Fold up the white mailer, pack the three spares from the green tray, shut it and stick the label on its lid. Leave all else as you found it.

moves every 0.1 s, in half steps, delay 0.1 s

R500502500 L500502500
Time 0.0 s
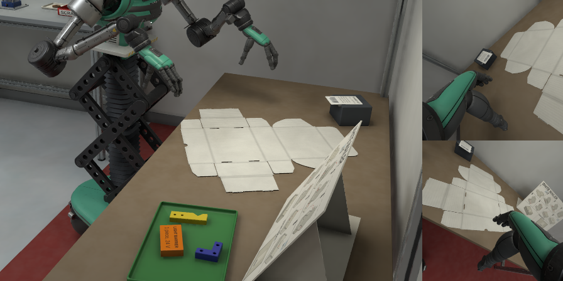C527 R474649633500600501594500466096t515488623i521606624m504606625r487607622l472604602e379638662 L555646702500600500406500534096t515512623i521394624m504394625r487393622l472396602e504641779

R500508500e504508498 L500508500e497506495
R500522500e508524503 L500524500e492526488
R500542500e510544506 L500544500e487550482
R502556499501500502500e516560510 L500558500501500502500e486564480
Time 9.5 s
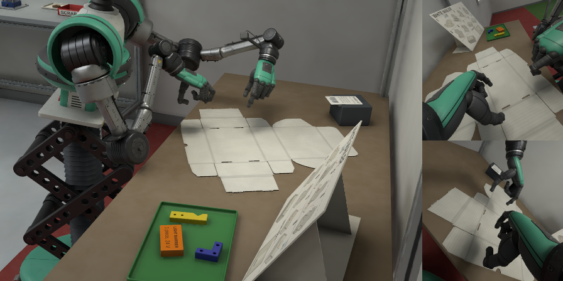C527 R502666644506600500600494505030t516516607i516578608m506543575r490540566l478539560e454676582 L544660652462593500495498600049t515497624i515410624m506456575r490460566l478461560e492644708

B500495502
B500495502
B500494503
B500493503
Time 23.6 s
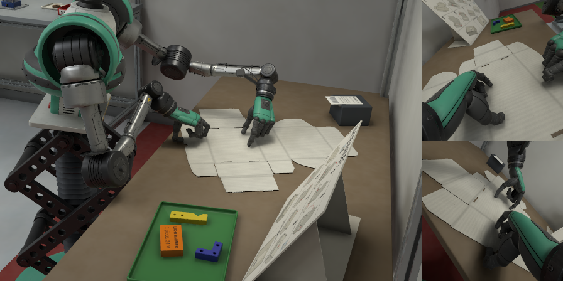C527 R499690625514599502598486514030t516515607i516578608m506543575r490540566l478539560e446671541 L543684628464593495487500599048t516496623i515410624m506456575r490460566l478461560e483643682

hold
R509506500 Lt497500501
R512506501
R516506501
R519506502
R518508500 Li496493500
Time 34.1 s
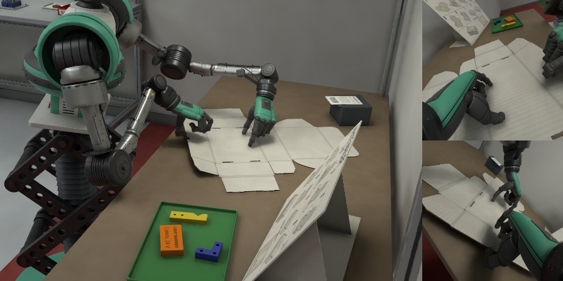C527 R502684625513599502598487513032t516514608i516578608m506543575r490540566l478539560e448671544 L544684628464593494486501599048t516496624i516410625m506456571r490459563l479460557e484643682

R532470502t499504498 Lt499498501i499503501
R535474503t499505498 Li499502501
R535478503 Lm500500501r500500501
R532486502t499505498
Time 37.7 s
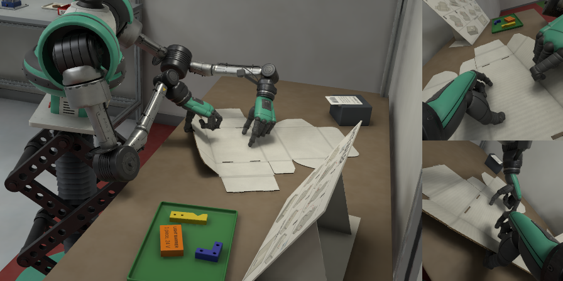C527 R510681626508600501599492513031t516515607i516578607m506543575r490540566l478539560e453670548 L544684628464593495486500599048t517496624i516410625m506456571r490460563l478460557e484643682

R576478510505500469500 Lm500500501
R572494507505502464500t500502499 Lt498498500i499502501
R562506508506502466500
R547516506504500471500t499503499 Lm500500499r500500499l500499499
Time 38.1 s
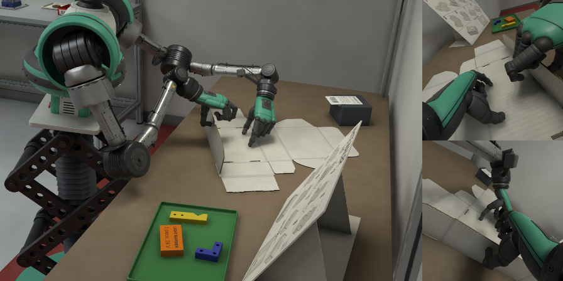C527 R524676627526597503596474512032t516514608i516578608m506543575r490540566l478539560e459668548 L544684628464593494486500599048t517496624i516410625m506456572r490460564l479461558e484643682

R536520505504500476500t499503499 Lt499496500i500504500m500500498
R523518502504500485500 Lt499492500i500508500m500500497r500499497l500500498
R513514500 Lt499490500i500511500m500500497r500500497l501500498
Lt499492500i500509500m500500497r500500497l501499498
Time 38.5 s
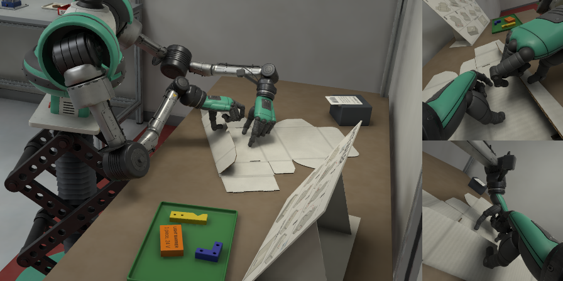C527 R530677629541591506590459512030t515516607i516578608m506543575r490540566l478539560e459668546 L544684628464593494486501599048t517496624i516410625m506456570r490459563l478460557e483643682

Rt500501499 Lt499493500i499507500m500500497r500500497l501499498
Lt499495501i499506501m500500497l500500498
Lt499496500i499504501m500500499r500499499l500500499
R509512500499500498500t501501500 Lt499497500i500503501m500500501r500499501
R509516500500500496500t501500500 Lm500500503l500500501
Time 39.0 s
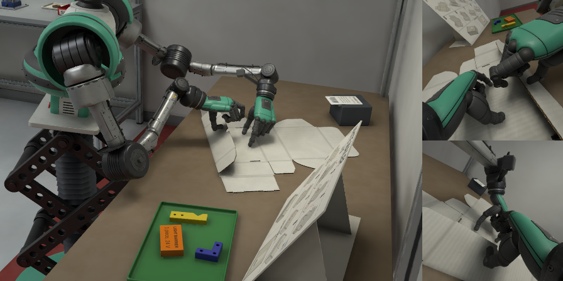C527 R531677629541591506590458511029t515516607i516578608m506543575r490540566l478539560e458668546 L544684628464593494486501599048t516496624i516410625m506456566r490459559l479460554e484643682

R511520499500500496500 Lt499498500r500500502l500500502
R511522499500500496500 Lm500500502
Lr500501502
Rt501499500
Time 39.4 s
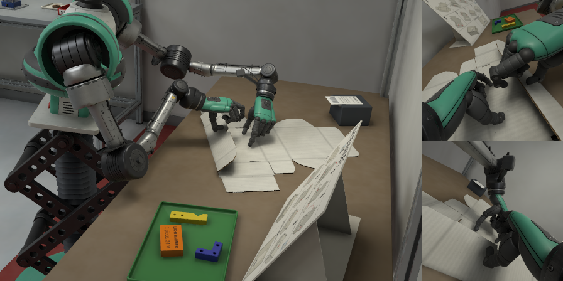C527 R531678629544590506589456512029t515517607i516578608m506543575r490540566l478539560e458668545 L544684628465593494486501599048t516496624i516410625m506456569r490459561l478460555e483643682

L493540504m500500501l501501501
Li499502500
Rt502498501
R506514499499502503500 Lm500500501
R501506497498502510500t502497501
R488498497497500521500 Lt499499501r500500501
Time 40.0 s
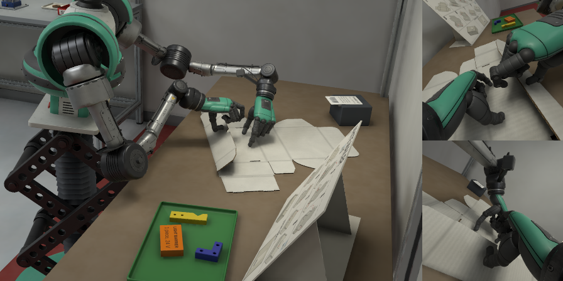C527 R531678629544590506589456511029t516517607i516578608m506543575r490540566l478539560e458668545 L544684628465593494486501599048t516496624i515409625m506456570r490460562l479461557e483643682

R467492496496500533500e509498518 Ll500500501
R453490494495500536500 Li499501501m500500501
R450498493494500534500t500499500 Lt498499500r500500501
R454508493496498529500t499500500 L493538504m500500501
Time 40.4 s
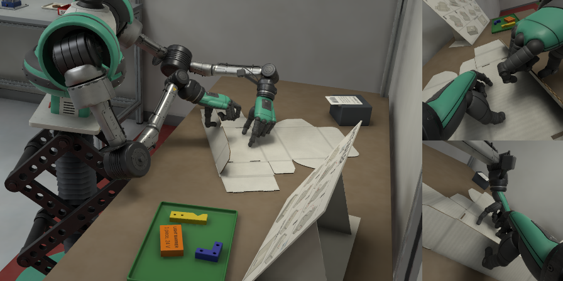C527 R524675628527596504596473512032t517514607i516578608m506543575r490540566l478539560e459668548 L544684628464593495486500599048t517496624i516410625m506456571r490460563l479461557e484643682

R462514494497498521500 Li499502500
R466512494498500514500t499501500 L492538502t498498500i499503500
R469504495497500512500 Lm500500499r500500499
R473484495t500501500 Ll500500499
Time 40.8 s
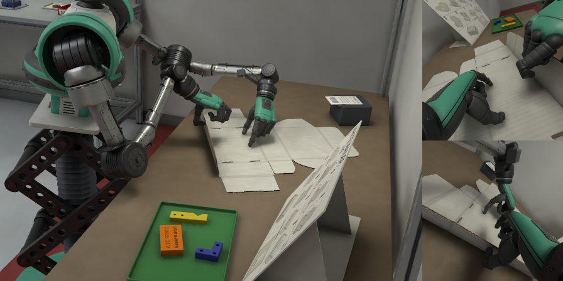C527 R515677626512599502598488513032t516514608i516578608m506543575r490540566l478539560e456669550 L544684628464593494486501599048t517496624i516410625m506456572r490460564l479461558e484643682

R480456496
R489442487502502504500 Lt498498501i499502501
R500444473509502509500 Ll501500500
R516462446516500519500e515492472 Lt498499500m500500501
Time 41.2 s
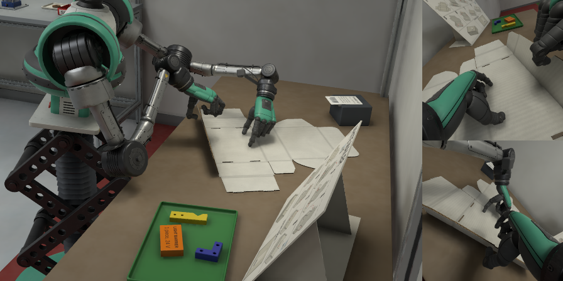C527 R510669625509600502599491513031t516515607i516578608m506543575r490540566l478539560e457669553 L544684628464593494486501599048t517496624i516410625m506456571r490460563l478461557e484643682

R530478416525500528500e512492443 Lt498498500r500500501
R543488392530500534500e491496436 Li499503500
R543494379535502536500e467504447 Lt498497500m500500499r500499500
R536500373540504532500 Lr500499499
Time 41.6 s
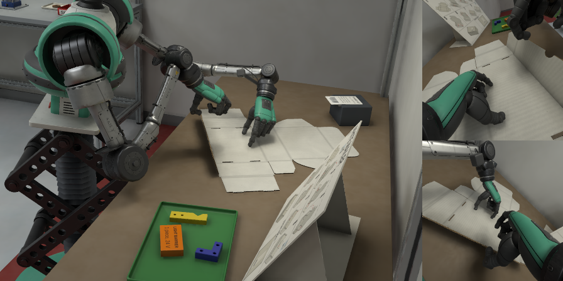C527 R514662611492598518599506512031t516515607i516578608m506543575r490540566l478539560e457668544 L544684628464593494486501599048t517496624i516410625m506456572r490460564l479461557e484643682

R524510371540506523500 Lt498497500
R515516377538506515500 Lm500500499
R510518388534506510500 Lt498498501i499502501
R508516412529506508500
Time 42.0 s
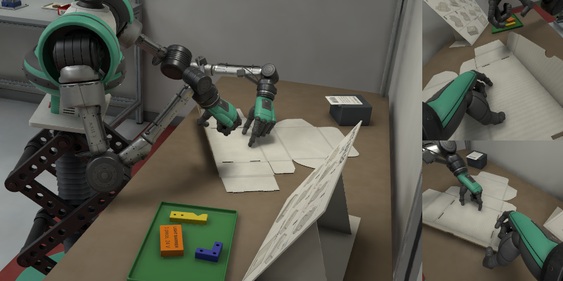C527 R518662587477587544597519512031t516515607i516578608m506543575r490540566l478539560e445670535 L544684628464593494486501599048t517496624i516410625m506456571r490459563l479461557e483643682

R508512438519504506500 Lm500500501
R506508466511502504500 Lt498498500
Lt498497500i499503500
Lm500500499
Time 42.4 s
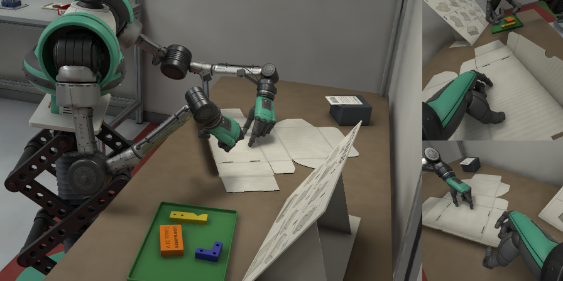C527 R518663573476578558597521513031t516515607i516578608m506543575r490540566l478539560e438670533 L544684628464593494486501599048t517496624i516410626m506456571r490459563l479461557e484643682

Lr500500499l500499499
hold
R504506500t499498503i499503504
R504516500499500498500t499493511i499509513 Li499502500
R504532498498500496500t499490515i499510517 Lt498498500
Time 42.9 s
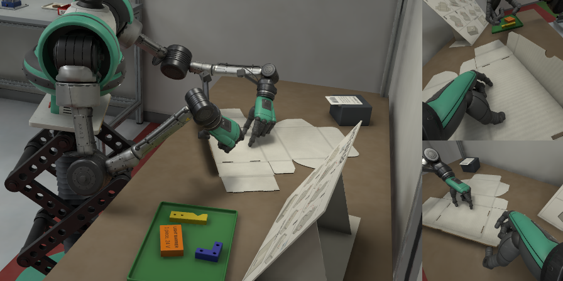C527 R518664573476578558597521513033t516514609i515580610m506543575r490540566l478539560e438670533 L544684628464593494486501599048t517496624i516410625m506456570r490459562l479460556e484643682

R502556499496500493500t498491513i500506512 Lr500500501l500501501
R502574499497500490500t501495506i501503505e449506514 Li499502501m500500501
R504578500497498490500t502498502i500502501e451506517 Lt498499500
R511566499498500492500t501498500 Li499501501
